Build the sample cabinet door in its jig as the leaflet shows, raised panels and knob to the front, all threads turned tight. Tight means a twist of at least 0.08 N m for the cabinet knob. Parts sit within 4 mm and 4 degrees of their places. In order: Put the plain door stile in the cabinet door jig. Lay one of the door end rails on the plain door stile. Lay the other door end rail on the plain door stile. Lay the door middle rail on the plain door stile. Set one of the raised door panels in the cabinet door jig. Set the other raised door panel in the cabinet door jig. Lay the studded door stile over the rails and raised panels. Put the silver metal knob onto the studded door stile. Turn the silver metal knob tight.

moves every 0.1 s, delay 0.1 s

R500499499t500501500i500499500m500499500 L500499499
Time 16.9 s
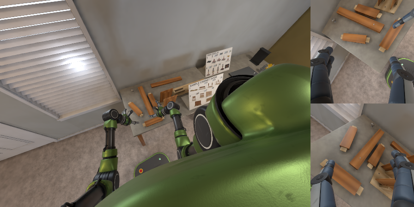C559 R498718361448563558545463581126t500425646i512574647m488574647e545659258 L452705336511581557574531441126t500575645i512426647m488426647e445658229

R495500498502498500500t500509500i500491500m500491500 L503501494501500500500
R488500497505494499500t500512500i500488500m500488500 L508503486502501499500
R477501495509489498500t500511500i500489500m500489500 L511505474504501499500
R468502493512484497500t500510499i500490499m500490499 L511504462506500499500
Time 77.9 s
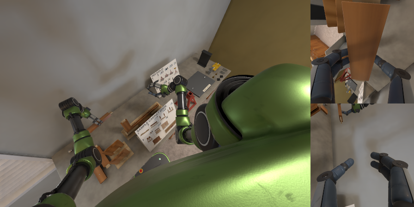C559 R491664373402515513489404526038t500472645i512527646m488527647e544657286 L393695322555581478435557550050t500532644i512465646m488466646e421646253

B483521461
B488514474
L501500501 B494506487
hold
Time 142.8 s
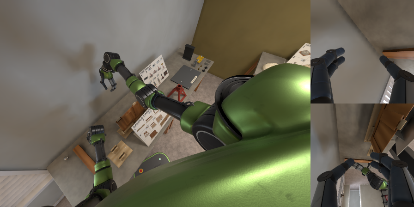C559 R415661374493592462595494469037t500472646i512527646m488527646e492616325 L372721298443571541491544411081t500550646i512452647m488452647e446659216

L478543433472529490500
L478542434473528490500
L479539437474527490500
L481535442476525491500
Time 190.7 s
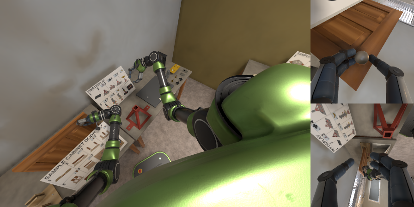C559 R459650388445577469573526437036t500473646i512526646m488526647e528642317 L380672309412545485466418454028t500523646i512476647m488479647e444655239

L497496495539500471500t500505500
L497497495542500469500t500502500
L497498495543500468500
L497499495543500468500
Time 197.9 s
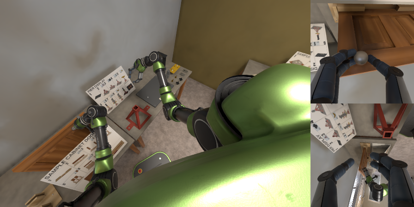C559 R459650388445577469573526437036t500473646i512526646m488526647e528642317 L379671309436575517443469424021t500519645i512479646m488483646e443658230

L503503503458501531500
L503503502462501528500
L502503501470501522500
L501503500480500515500
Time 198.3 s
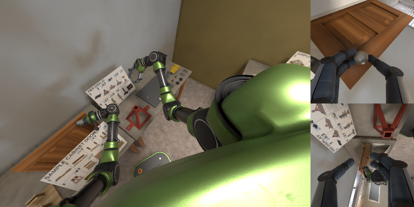C559 R459650388445577469573526437036t500473646i512526646m488526647e528642317 L380671309412545485466418454021t500519645i512479646m488483646e444655240

hold
Lt500494498i500505499m500503499
L500501499499501500500t500499500i500501500m500501500
L499501499501501498500t500501500i500499500m500499500
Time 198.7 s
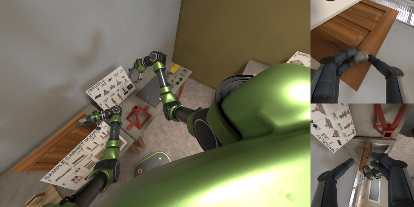C559 R459650388445577469573526437036t500473646i512526646m488526647e528642317 L380671309409537481472412462022t500520645i512479646m488483646e444655241

L499500498506501495500t500502500i500497500m500497500
L499499497513500490500t500503500i500496500m500496500
L499498497524500482500t500505500i500494500m500491500
L498497496533500475500t500505500i500497500
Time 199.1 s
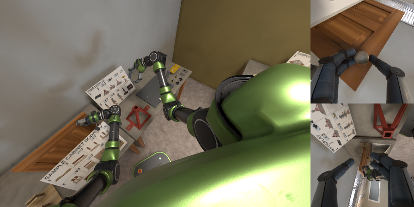C559 R459650388445577469573526437036t500473646i512526646m488526647e528642317 L379672309412545485466418454028t500523645i512476646m488480646e444655240

L497496495539500470500
L497497494542500469500
L497498494543500468500
L497499495543500468500
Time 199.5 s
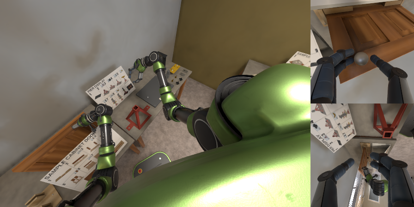C559 R459650388445577469573526437036t500473646i512526646m488526647e528642317 L379672308437575518443470424037t500528645i512473647m488473647e443657230

L497499496543500468500
L498500496542500468500
L499500495542500468500
L499501495542500468500
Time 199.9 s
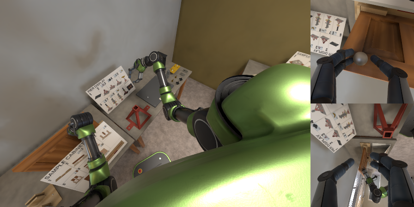C559 R459650388445577469573526437036t500473646i512526646m488526647e528642317 L379672308466575557443533424037t500528645i512473647m488473647e444659219

L499502496542500469500
L499501497538500472500t500495500i500505500m500505500
L500500497530500478500
L500500498520500485500i500505500m500505500
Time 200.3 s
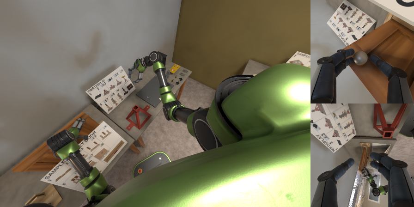C559 R459650388445577469573526437036t500473646i512526646m488526647e528642317 L378672308488549586463578450031t500524645i512476647m488476647e449659210

Lt500495500i500499500m500505500
L500500499504500497500t500495500i500499500m500505500
Lm500505500
Lt500501500m500502500
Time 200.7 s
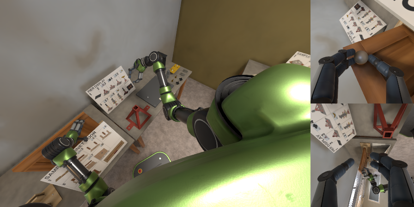C559 R459650388445577469573526437036t500473646i512526646m488526647e528642317 L378672308491542590468585457025t500521646i512476647m488480647e450659209

Lt500497499i500504499m500503499
L501499499498500502500t500492497i500507498m500505498
L502499500494500505500t500488496i500509498m500508497
L502498501486500510500t500491497i500507498m500506498
L502497501476501518500t500493498i500506499m500505499
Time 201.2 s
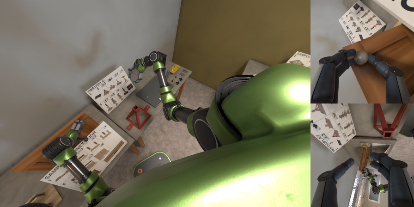C559 R459650388445577469573526437036t500473646i512526646m488526647e528642317 L379672308489545589466582454022t500519645i512478646m488482646e450659210

L502496502467501525500
L503496502461500529500t500492497i500507498m500506498
L503497503458499531500t500491497i500508498m500507498
L504497504457499532500i500509498
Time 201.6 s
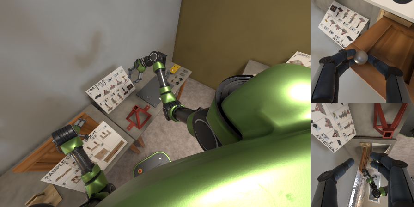C559 R459650388445577469573526437036t500473646i512526646m488526647e528642317 L379672308473570566447546429022t500518645i512477646m488482646e444659218

L504498504457500533500
L504499504457500533500
L504500504456500533500
L504501504456500532500
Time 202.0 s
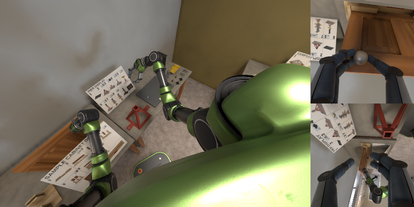C559 R459650388445577469573526437036t500473646i512526646m488526647e528642317 L379671309443578527441484421021t500518645i512478646m488482646e443658230

L504502504457500532500
L503503503458501531500
L503504502462501528500
L502503501470501522500
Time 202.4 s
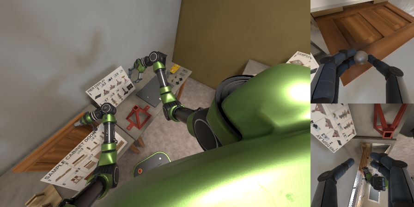C559 R459650388445577469573526437036t500473646i512526646m488526647e527642317 L379671309420559495455434439021t500519645i512478646m488483646e444656237

L502503500480501514500
L501502499490500507500
Lt500494499i500505499m500504499
Lt500499500i500501500m500501500
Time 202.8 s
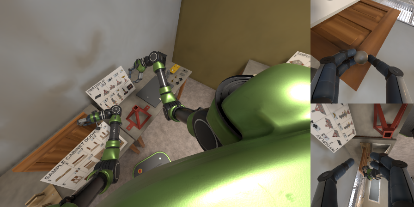C559 R459650388445577469573526437036t500473646i512526646m488526647e528642317 L380671309409537481472412462021t500519645i512478646m488483646e444655241

L499501499501501498500t500501500i500499500m500499500
L499500498506501495500t500502500i500497500m500497500
L499499498513500490500t500503500i500496500m500496500
L499498496524500482500t500505500i500494500m500492500
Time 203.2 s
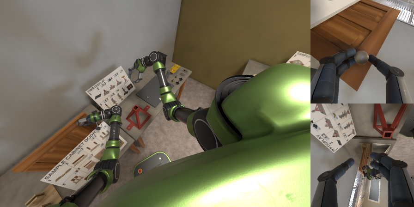C559 R459650388445577469573526437036t500473646i512526646m488526647e528642317 L380672309410541483469414459026t500522645i512476647m488481647e444655240

L498497496533500475500t500506500i500497500m500493500
L497497495539500471500i500499500
L497497495542500469500t500502500
L497498494542500468500
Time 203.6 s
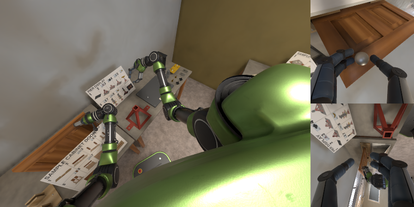C559 R459650388445577469573526437036t500473646i512526646m488526647e528642317 L379672309426567504449448432037t500528645i512473647m488474647e443657233

L497499495543500468500
L497499495543500468500
L498500495543500468500
L498500495543500468500
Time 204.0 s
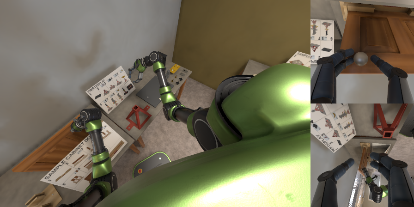C559 R459650388445577469573526437036t500473646i512526646m488526647e528642317 L379672308455578543440510420037t500528645i512473647m488473647e443659222

L499501496542500468500
L499502496541500469500
L500502497538500472500t500495500i500505500m500505500
L500501497530500478500
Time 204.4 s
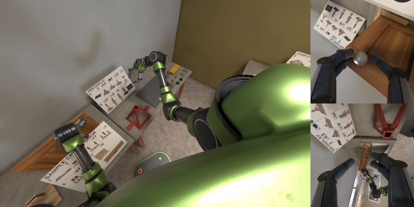C559 R459650388445577469573526437036t500473646i512526646m488526647e528642317 L378672308482559578455566440037t500528645i512473647m488473647e448659212

L500500498520500485500t500495500i500505500m500505500
Lt500495500i500501500m500505500
L501500499504500497500t500495500m500505500
Lt500495500i500499500m500505500
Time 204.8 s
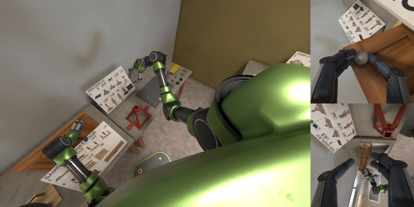C559 R459650388445577469573526437036t500473646i512526646m488526647e528642317 L378672308490543590468584457027t500522645i512477647m488479647e450659209

Lt500499500i500502500m500501500
Lt500495498i500505498m500504498
Lt500492497i500509498m500507497
L500499500498500502500t500489496m500509497
L500498500494500505500t500493497i500506498m500506498
